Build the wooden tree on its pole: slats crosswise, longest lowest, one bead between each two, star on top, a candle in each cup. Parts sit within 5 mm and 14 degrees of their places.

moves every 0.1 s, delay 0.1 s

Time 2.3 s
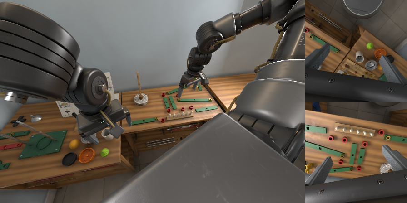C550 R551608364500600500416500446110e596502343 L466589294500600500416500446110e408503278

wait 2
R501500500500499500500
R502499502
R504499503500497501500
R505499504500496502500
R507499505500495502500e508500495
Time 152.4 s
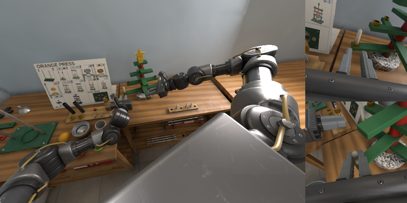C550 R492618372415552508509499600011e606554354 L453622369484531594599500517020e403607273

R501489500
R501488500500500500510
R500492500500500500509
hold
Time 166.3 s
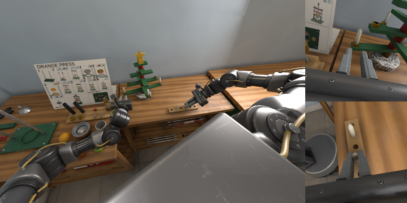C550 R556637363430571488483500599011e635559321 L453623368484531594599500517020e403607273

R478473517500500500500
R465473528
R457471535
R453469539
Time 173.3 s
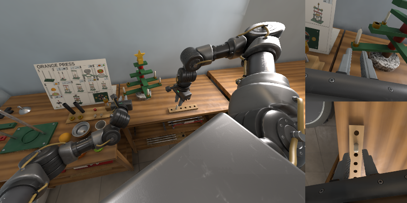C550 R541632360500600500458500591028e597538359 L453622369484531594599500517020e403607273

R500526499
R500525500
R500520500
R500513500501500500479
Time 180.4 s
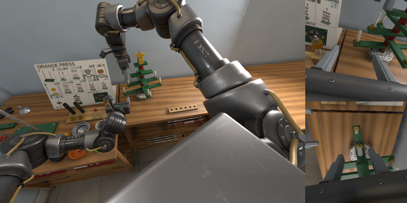C550 R458592384500600500458500591069e511512351 L453612353485536592599499516088e397575286

R488457473 L498482471496499500500e493452506
R489463476500500499500 L499489481e493480499
R491473482e494480481 L499495491e496494498
R495484490e497485487 Le499500499
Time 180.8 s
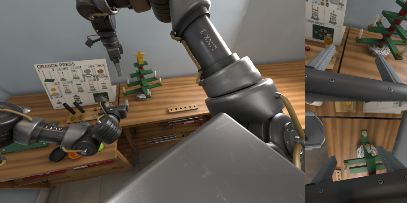C549 R453576375500600500458500591090e508501343 L453606343485540590599500517091e394561287

Re500492494
hold
hold
R500500500
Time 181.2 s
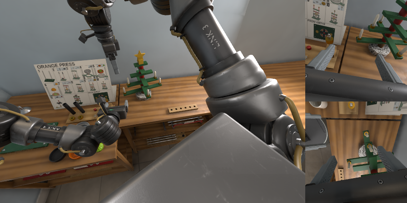C550 R452573373500600500458500591090e508499341 L452606343485540590599500517091e394562287

hold
hold
hold
hold
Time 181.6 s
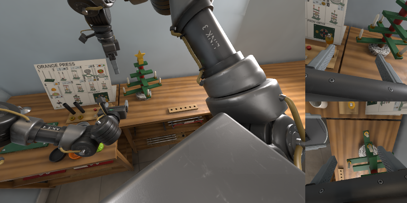C550 R452573373500600500458500591090e508499341 L452606343485540590599500517091e394562287

hold
hold
hold
hold
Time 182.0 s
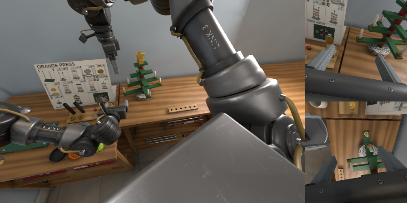C550 R452573373500600500458500591090e508499341 L452606343485540590599500517091e394562287

hold
hold
hold
hold
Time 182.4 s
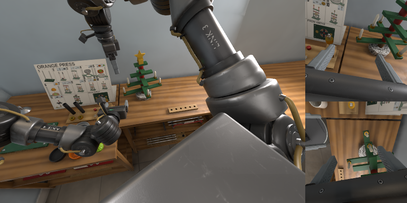C550 R452573373500600500458500591090e508499341 L452606343485540590599500517091e394562287

done
